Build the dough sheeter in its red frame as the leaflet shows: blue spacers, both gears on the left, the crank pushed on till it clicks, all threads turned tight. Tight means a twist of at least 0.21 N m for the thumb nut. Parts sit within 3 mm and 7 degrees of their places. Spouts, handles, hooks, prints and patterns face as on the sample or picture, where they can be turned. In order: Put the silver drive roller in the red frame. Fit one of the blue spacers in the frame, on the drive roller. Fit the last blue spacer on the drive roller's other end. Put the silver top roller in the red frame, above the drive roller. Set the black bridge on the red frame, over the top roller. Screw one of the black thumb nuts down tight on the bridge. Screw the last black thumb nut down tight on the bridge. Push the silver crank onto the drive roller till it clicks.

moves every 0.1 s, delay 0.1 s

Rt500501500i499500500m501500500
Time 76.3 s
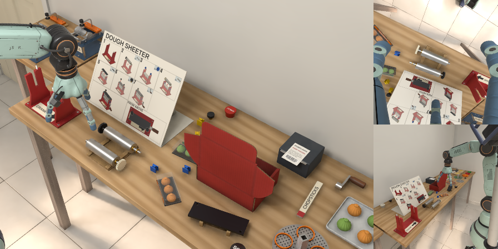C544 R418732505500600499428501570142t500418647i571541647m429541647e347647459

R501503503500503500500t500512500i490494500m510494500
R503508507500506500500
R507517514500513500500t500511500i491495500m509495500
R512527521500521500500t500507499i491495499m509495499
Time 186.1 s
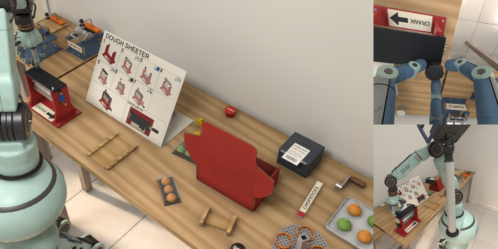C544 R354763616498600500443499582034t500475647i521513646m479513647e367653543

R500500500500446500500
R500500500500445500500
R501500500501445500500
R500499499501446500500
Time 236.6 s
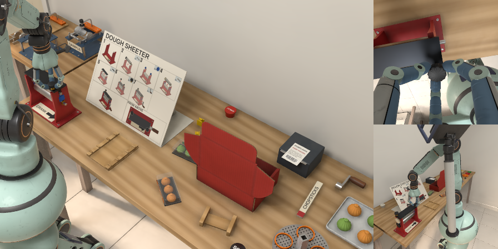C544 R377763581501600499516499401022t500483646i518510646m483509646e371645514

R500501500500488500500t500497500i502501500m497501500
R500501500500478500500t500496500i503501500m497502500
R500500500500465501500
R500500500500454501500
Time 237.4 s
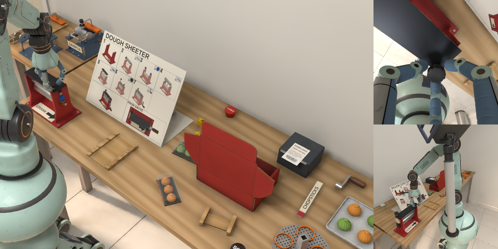C544 R377763581501600499591499459031t500477646i521512646m479512646e371645514

R500500500500448500500t500499500
R500500500499449500500
R500500500499449500500i501500500
R500500500500449501500m499501500
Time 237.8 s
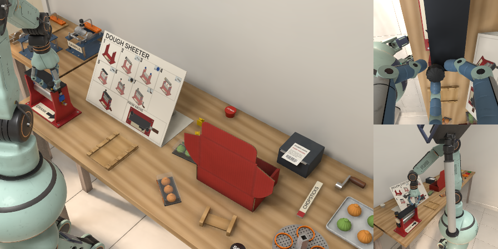C544 R377763581501600498593499536032t500476646i521512646m479512646e371645514

R500500500500449501500
R500500500499449500500
R500500500499449500500t500499500
R500500500500449500500
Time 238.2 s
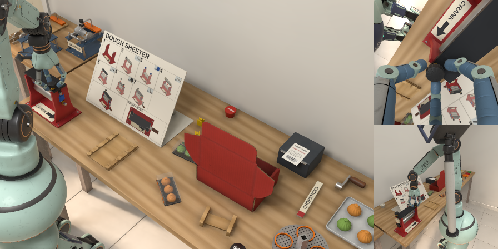C544 R377763581501600498542501591034t500476646i521512646m478513646e371645514

R500500499500449500500
R500500499499449500500
R500500500499448500500
R500500500500448500500
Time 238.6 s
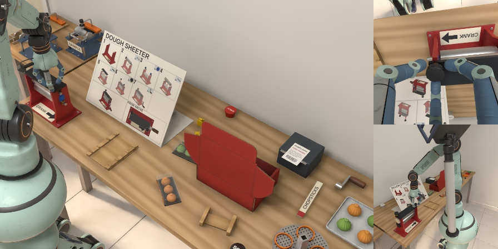C544 R377763581502600499466502594034t500475646i521512646m478513646e371645514

R500500500500449500500
R500500500499449500500
R500500500499449500500
R500500500499450500500
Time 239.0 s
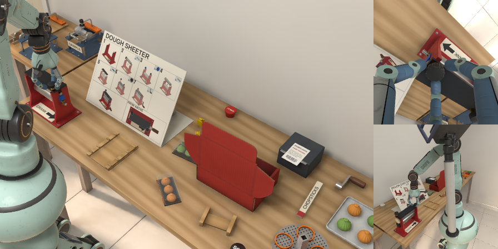C544 R377763581502600499410502544034t500475646i521512646m478513646e371645513

R500500499500449500500
R500500500500448500500
R500500500499449500500
R500500500499448500500
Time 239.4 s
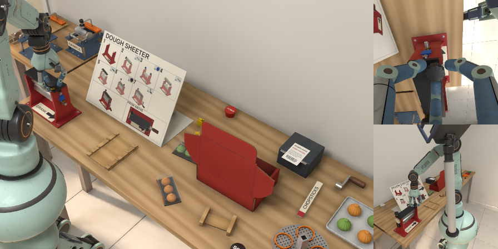C544 R377763581502600500405501468034t500475646i521512646m478513646e371645513

R500500500500449501500
R500500499500450501500
R500500499500457500500
R500500500500466500500
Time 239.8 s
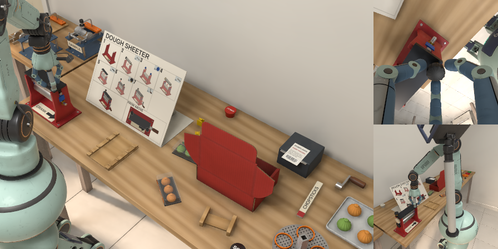C544 R377763581501600499452500412034t500475646i521512646m478513646e371645513

R500500500500480500500
R500500500500493500500
hold
hold
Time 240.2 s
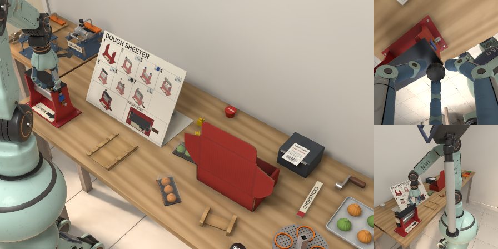C544 R377763581501600500476500403034t500475646i521512646m478513646e371645513

Rt500505500i497498500m504498500
R500500500500501500500
R500500500500503500500t500505500
R500500500500507500500t500501500i497498500m504498500
R500500500500517500500t500499500i501501501
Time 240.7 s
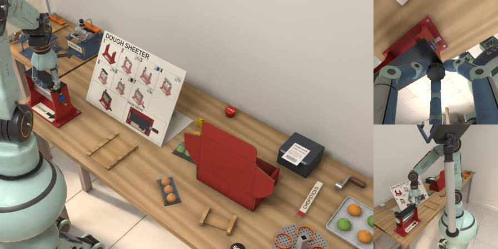C544 R377763581501600500474500404028t500478647i520511646m481511646e371645513

R500500500500529500500i501501500m504498500
R500500500500541500500t500505498i495498498m504497498
R500500500500549500500t500513495i485492493m513492493
R501500500500553500500t500520491i477487487m521486486
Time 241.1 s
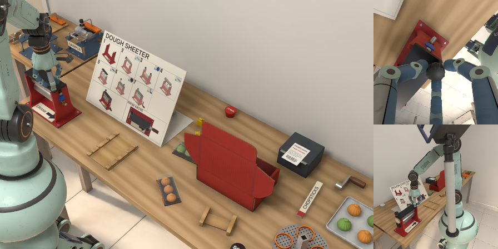C544 R377763581501600499437500422027t500478647i520511646m484511647e371645513

R501500500500554500500t500523489i475485484m524484483
R500500500500555500500
R500500499500554500500t500521489
R500500499500555500500
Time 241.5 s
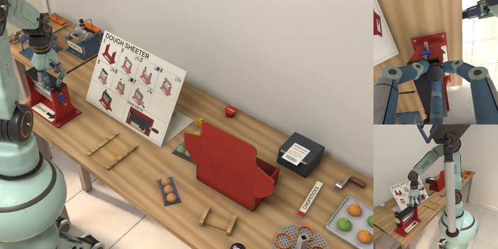C544 R377763581501600499400501492023t500480646i517511646m485511646e371645513

R500500499500554501500
R500500499500555501500
R500499499500553500500
R499499499500554500500
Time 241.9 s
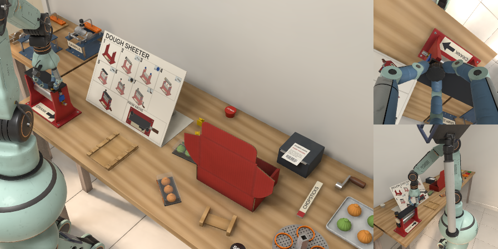C544 R377763581500600499426501567023t500480646i517511646m485511646e371645513

R499500499500554500500
R499500499500555500500
R499499499501554500500
R499499499501554500500
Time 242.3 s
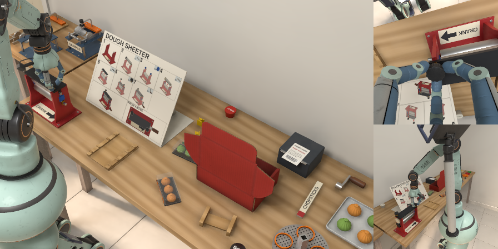C544 R377763581501600499499501600023t500480646i516511646m485511646e371645513

R499499500500555501500
R499499500500554501500
R499499500500554500500i478483485
R498499500501554500500
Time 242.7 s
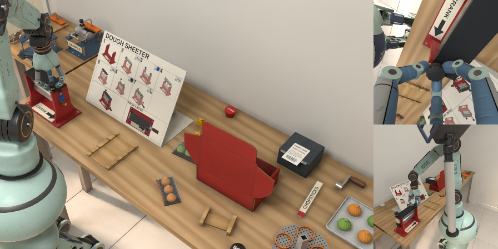C544 R377763581500600499572500569023t500480646i516511646m485511646e371645513

R499499500501554500500
R499499500500555500500
R499499501500554500500
R499499501500554500500
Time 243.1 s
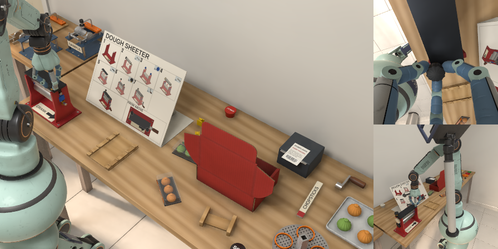C544 R377763580501600500600499495023t500480646i517511646m485511646e371645513

R499499501500553500500
R499499501500554500500
R499499501501553500500
R500499501501546500500m522483484
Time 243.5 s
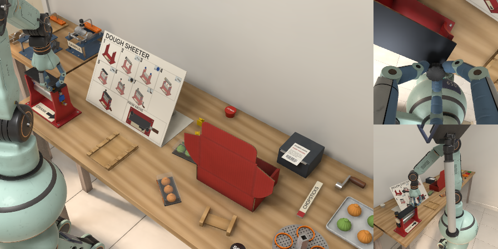C544 R377763580501600499564499423023t500480646i517511646m485511646e371645513

R500499501500536500500
R500499501500521500500t500519491i480485487m519485487
R500499501500508500500t500520489i478484485m521484485
Rt500521489i477483484m522483484
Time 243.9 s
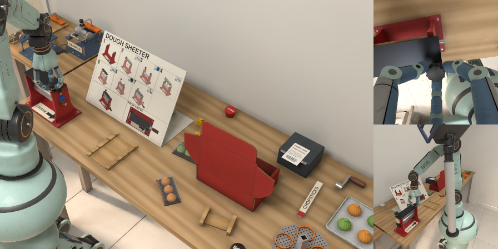C544 R377763581501600500516500401023t500480646i517511646m485511646e371645513

hold
Rt500516492i482487489m517487489
R500499501500499500500t500506498i494495497m506495497
R500499501500497500500t500499500i501500500m499501500
R500499500500488500500t500497500i503501500m497501500
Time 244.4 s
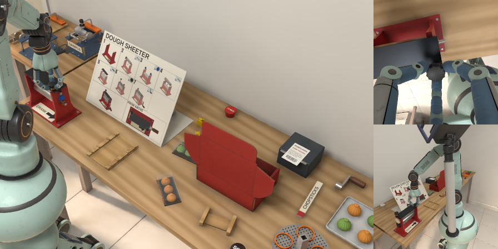C544 R377763581501600500515499401024t500480646i518511646m485511646e371645513

R500499500500477500500t500497500i503501500m498501500
R500500500500463500500
R500500500500451500500i501500500
R500500500500446500500i499500500
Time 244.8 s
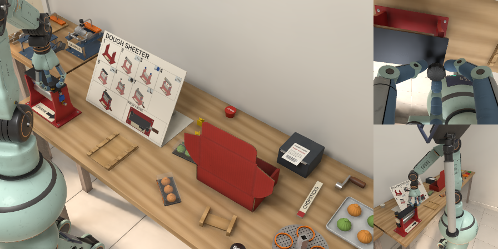C544 R377763581501600500556499417030t500477647i520512646m482512646e371645513

R500500500500445500500i499500500
R500500500500445500500
R500500500500446500500
R500500500500445500500
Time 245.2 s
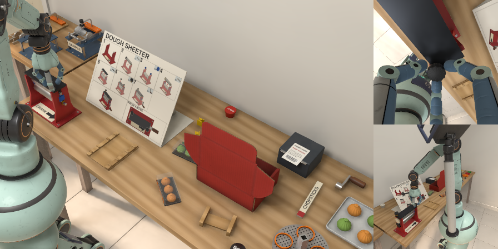C544 R377763581501600500599499484030t500477647i520512646m482512646e371645513

R500500500500445500500
R500500500500445500500
R500500500500445500500m500500499
R500500500500445500500
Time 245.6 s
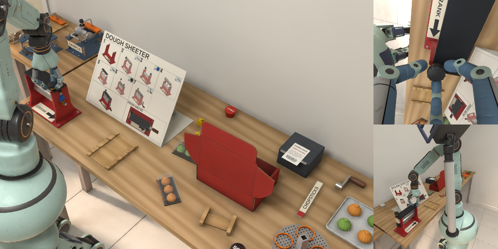C544 R377763581500600500578500563030t500477647i520512646m481512647e371645513

R500500500500445499500
R500499500500444499500
R500499500499445500500m501501500
R500500501499445500500m501500500
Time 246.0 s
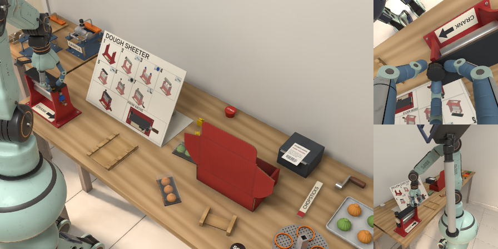C544 R377762581501600500506500600030t500477647i520512646m481512646e371645513

R500500501500445500500
R500500500500445500500m499500500
R500500499500445500500t500499500i501500500m498500501
R500500500500445500500
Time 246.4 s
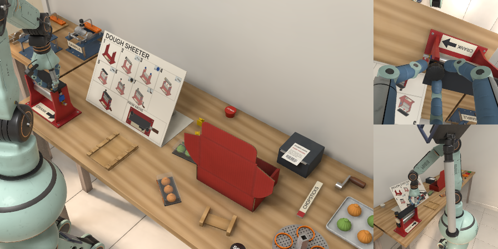C544 R377762581500600499431501572030t500476647i520512646m481513646e371645513

R500500500500445500500t500499500m498500501
R500500500500445500500i501500500
R500500500500445499500
R500500500500445499500m499500500
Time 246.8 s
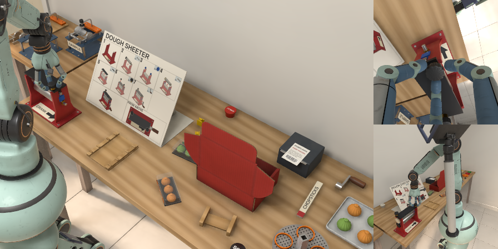C544 R377762581500600499400500498033t500475647i521512646m479513647e371645513

R500500500500445500500
R500500500499445500500
R500500500500446500500
R500500500500453500500
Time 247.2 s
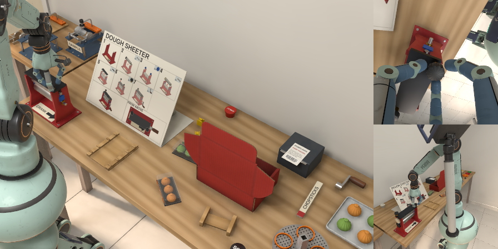C544 R377762581501600499434500425033t500475647i521512646m479513647e371645513

R500500500500463500500
R500500500500479500500
R500500500500493500500
hold
